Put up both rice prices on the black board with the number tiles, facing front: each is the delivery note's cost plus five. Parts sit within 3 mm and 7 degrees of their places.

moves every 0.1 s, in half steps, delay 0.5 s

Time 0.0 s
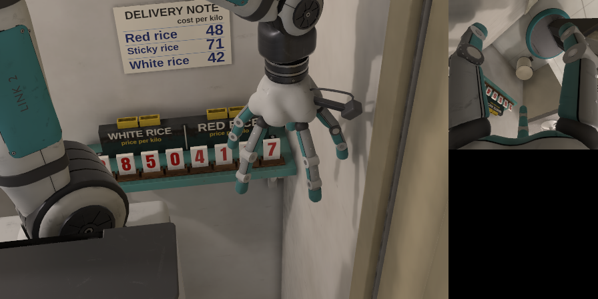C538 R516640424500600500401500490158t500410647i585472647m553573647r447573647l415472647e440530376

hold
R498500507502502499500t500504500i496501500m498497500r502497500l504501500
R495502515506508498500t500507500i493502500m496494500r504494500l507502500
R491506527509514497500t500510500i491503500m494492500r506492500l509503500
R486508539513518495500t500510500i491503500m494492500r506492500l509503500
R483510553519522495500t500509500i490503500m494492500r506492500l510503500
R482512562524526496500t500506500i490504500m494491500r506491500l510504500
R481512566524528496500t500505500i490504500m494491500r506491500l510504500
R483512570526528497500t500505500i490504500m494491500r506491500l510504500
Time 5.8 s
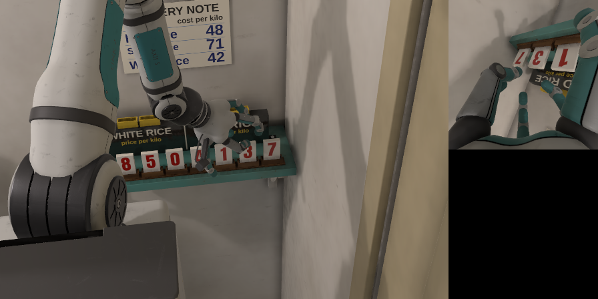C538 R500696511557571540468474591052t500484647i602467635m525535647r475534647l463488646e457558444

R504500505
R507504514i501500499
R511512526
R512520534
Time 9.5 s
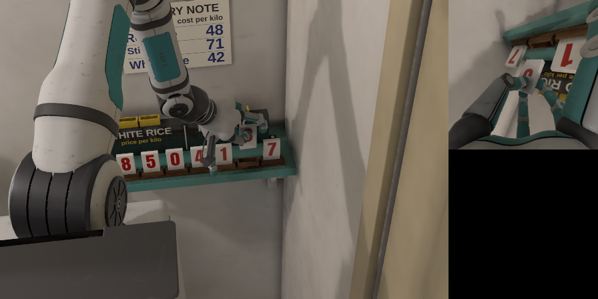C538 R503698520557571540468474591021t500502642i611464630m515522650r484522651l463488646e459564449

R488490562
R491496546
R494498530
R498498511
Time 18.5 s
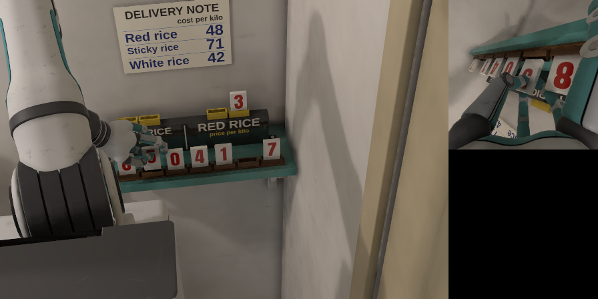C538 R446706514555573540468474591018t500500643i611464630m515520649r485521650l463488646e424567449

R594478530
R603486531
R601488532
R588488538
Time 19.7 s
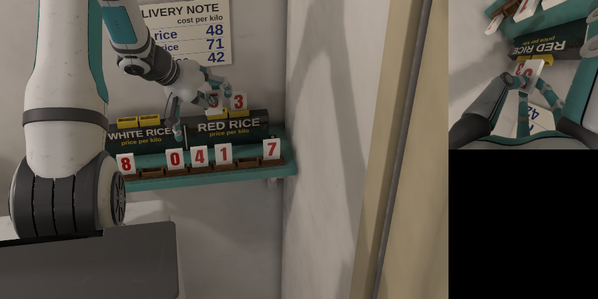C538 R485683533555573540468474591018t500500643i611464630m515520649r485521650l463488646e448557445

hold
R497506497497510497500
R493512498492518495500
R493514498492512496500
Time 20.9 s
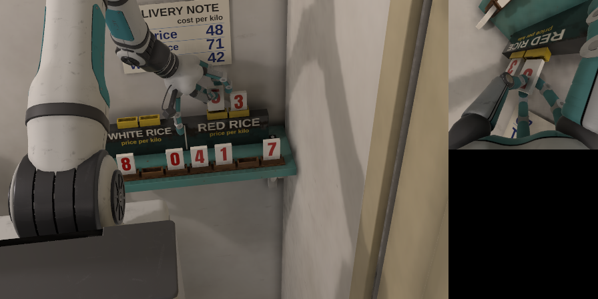C538 R485686541560573533475478594018t500500643i611464630m515520649r485521650l463488646e447566452

R502510499
hold
hold
hold
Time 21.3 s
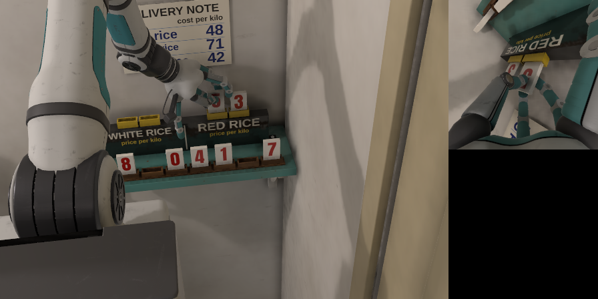C538 R485689541560573532475478594018t500500643i611464630m515520649r485521650l463488646e447567453

Rt500494500m506509500r494509500
Rt500489500m505506499r495507499
Rt500489500m505506499
Rt500489502m506507499r495507499
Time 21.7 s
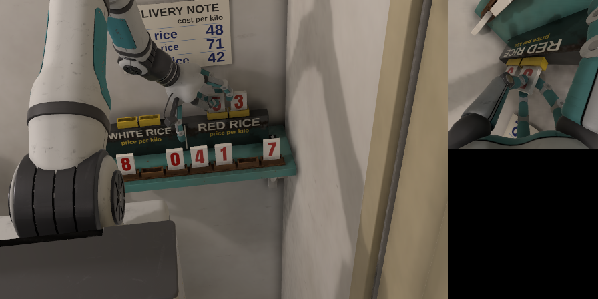C538 R485691542560573533475478594018t500500643i611464630m515520649r485521650l463488646e447569454

Rt500494503m506508499r495507499
Rm505507499r495507499
Rt500499502m503505499r497504499
Rt500499501
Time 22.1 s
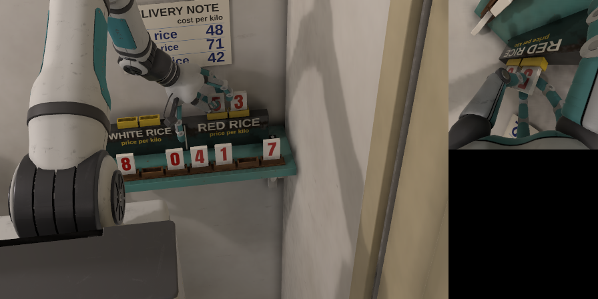C538 R485691541560573533475478594031t500493643i611464630m518525649r481526649l463488646e447569454

Rr499501499
hold
hold
hold
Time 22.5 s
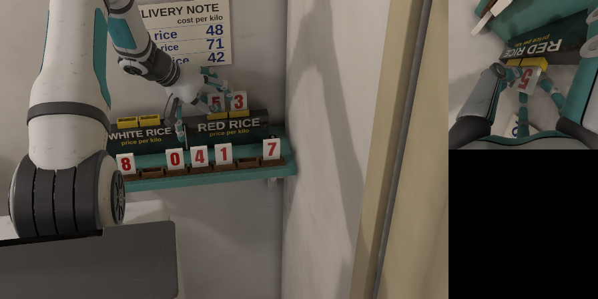C538 R485691541560573533475478594049t500485646i611464630m525533647r476534648l463488646e447569454

hold
R495488498
R488474496
R480458492
R476448487
R479454471
R490468455
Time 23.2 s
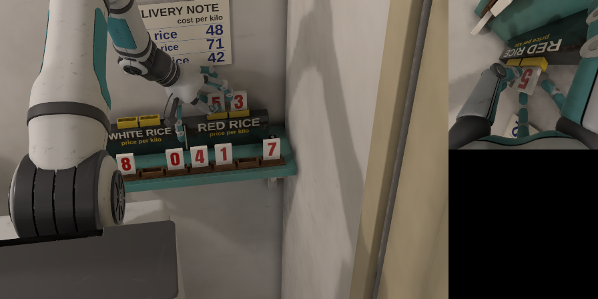C538 R485691541560573532475478594051t500484646i611464630m525535647r475535647l463488646e446568453

R503488437
R517502430503498501500
R539514437503496501500
R559522451503496501500
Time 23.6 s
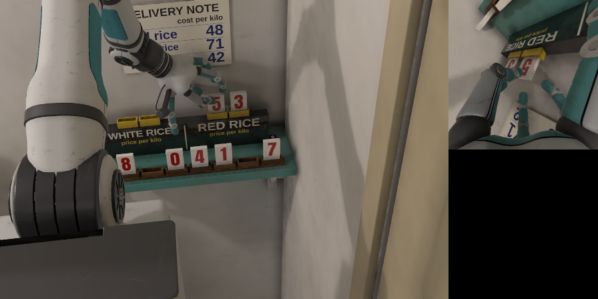C538 R480684540560573533475478594051t500484646i611464630m525535647r475535647l463488646e445563450

R579532471503496501500
R595538485503494501500
R601542491503494501500
R597542492503496501500
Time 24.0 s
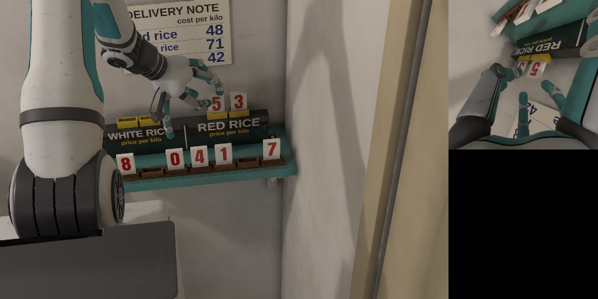C538 R480680528560573534474477594051t500484646i611464630m525535647r475535647l463488646e445555443

R583542495
R567542497502498499500
R544536497
R525524497
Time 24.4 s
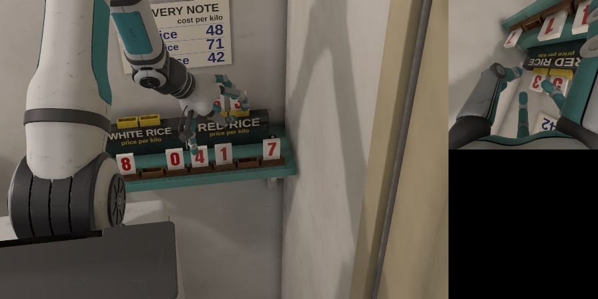C538 R496687522558572537471475592051t500484646i611464630m525535647r475535647l463488646e454556443

R510512498
hold
hold
hold
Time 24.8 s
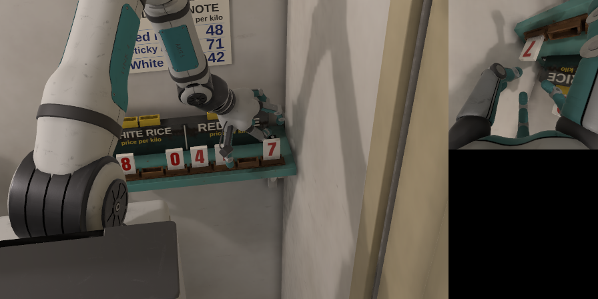C538 R516698521557572540469474591051t500484646i611464630m525535647r475535647l463488646e467564448

hold
R499510496
R498524494
R498538494
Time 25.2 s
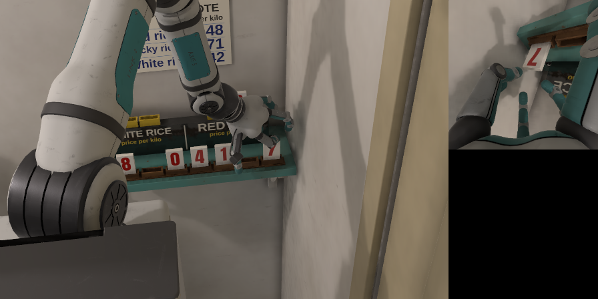C538 R518700521557572540469474591051t500484646i611464630m525535647r475535647l463488646e468566449

R499544496
R499538498
R499526498
hold
R499502496
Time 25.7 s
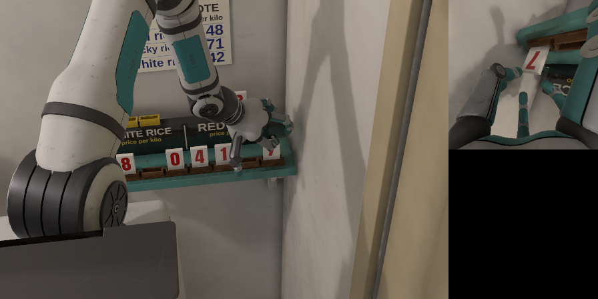C538 R518704520557572540469474591051t500484646i611464630m525535647r475535647l463488646e468569451

hold
hold
Rt500510499m494492500r506492500
Rt500521490m495494502r505494502
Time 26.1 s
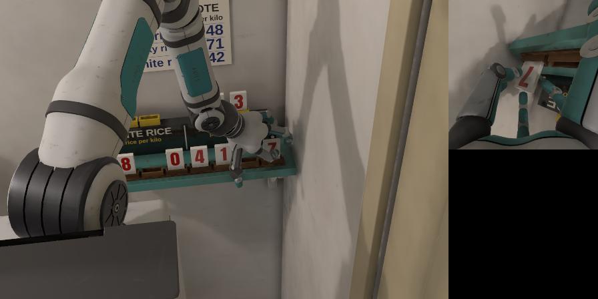C538 R517712520557572540469474591051t500484646i611464630m525535647r475535647l463488646e469574454

Rt500521489m495494502r505494502
Rm495494501r505493501
Rm494492500r506492500
Rt500502499m494491499r506491499
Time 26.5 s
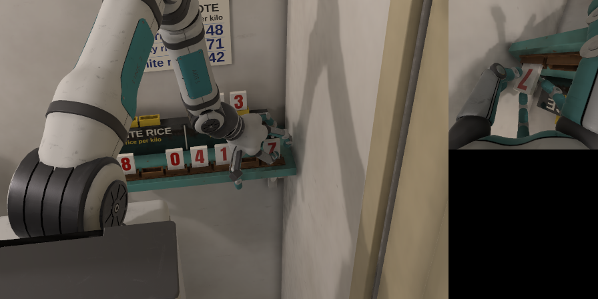C538 R517712520557572540469474591048t500486646i611464630m524533647r476534647l463488646e469574454

Rt500501501m494490499r506491499
Rt500500502m494489498r506489498
Rt500500502m494488496
Rt500500502m495489496
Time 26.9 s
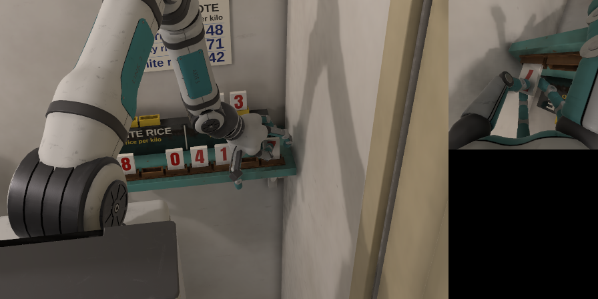C538 R517712520557572540469474591030t500506636i611464630m518526649r482526649l463488646e469574454

hold
Rt500503498m496490496r503491496
R501498497
R502488499
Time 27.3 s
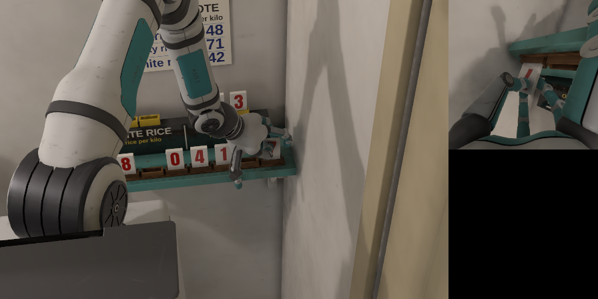C538 R517711520557572540469474591023t500504639i611464630m516522650r484522651l463488646e469574454

R502472499
R500450500
R499432503
R489418504
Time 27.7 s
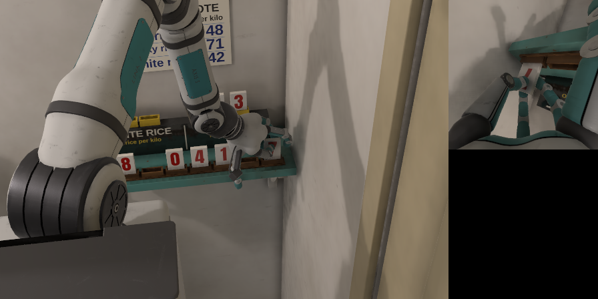C538 R517711520557572540469474591021t500503641i611464630m515522650r484522650l463488646e469574454

R474416503
R452430502
R429450502
R410470503500500500500
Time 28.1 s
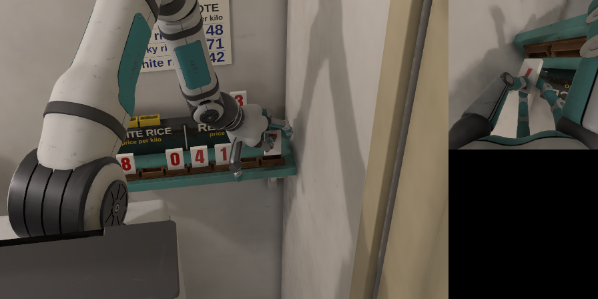C538 R517704521557572540469474591021t500503641i611464630m516522650r484522650l463488646e468570451

R397484503
R392492501
R389492500
R389492500
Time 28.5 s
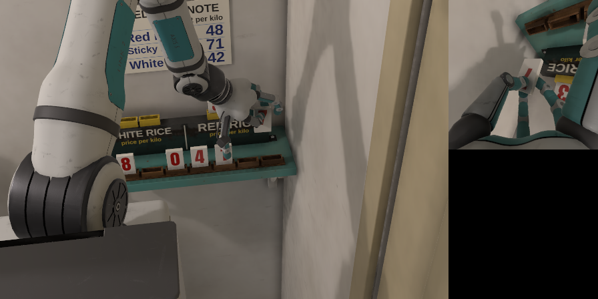C538 R510688522557572540469474591021t500503641i611464630m515522650r484522650l463488646e463558443

R392492501
R392492501
R393492503
R403492514
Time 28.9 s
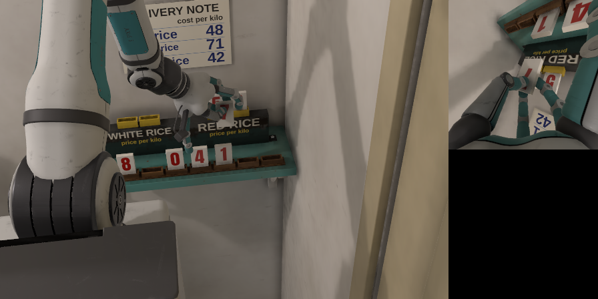C538 R484685523557572540469474591021t500503641i611464630m515522650r484522650l463488646e447554441

R418494526
R439498543
R461500557
R482500551
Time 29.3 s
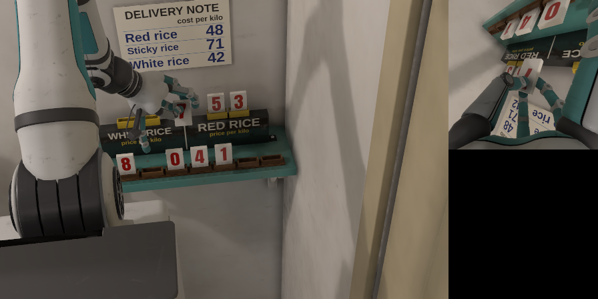C538 R462683523557572540469474591021t500503641i611464630m515522650r484522650l463488646e438554441

R493498534
R499496515
hold
R504498499
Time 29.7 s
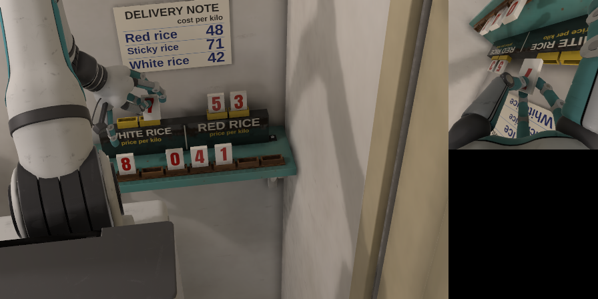C538 R446683531557572540469474591021t500503641i611464630m515522650r484522650l463488646e429558443

hold
hold
hold
R502506495504496501500
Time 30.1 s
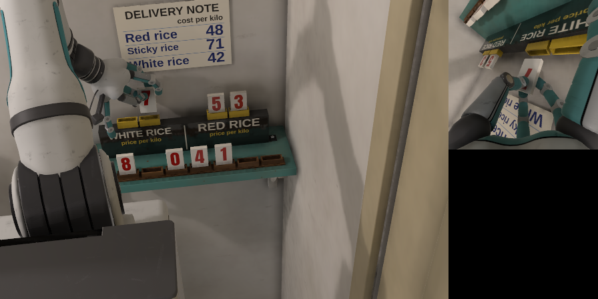C538 R444683538557572540469474591021t500503641i611464630m515522650r484522650l463488646e427562446

R502512493505494502500
R502514493503496501500
R501510497
R501510497
R502506499
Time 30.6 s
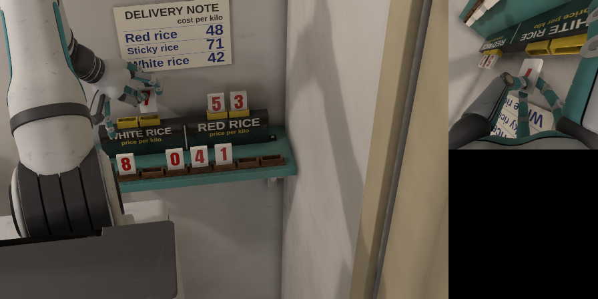C538 R444683538556572542468473591021t500503641i611464630m515522650r484522650l463488646e427562446

R504508499
R503510497
R501514497
R501516497
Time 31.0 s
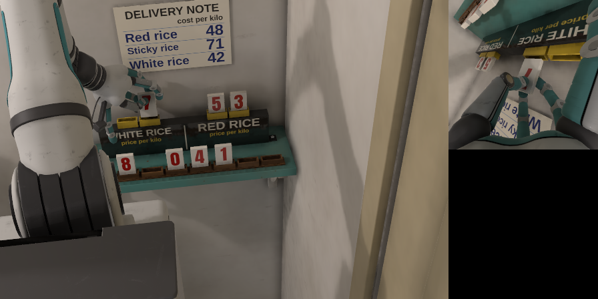C538 R443686537555571543466472590021t500503641i611464630m515522650r484522650l463488646e427563447

R502514499
R502510499
hold
R503500497
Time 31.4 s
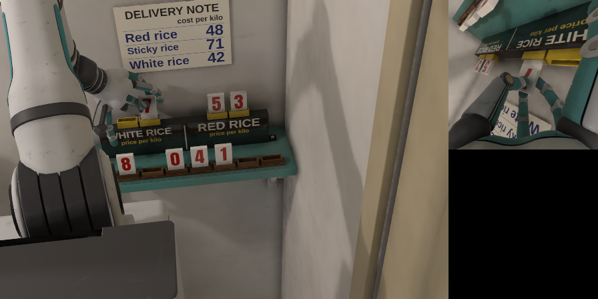C538 R444689537555571543466472590021t500503641i611464630m515522650r484522650l463488646e427565448

hold
hold
Rt500491504m507509501r493509501
Rt500488501m505507499r495507499
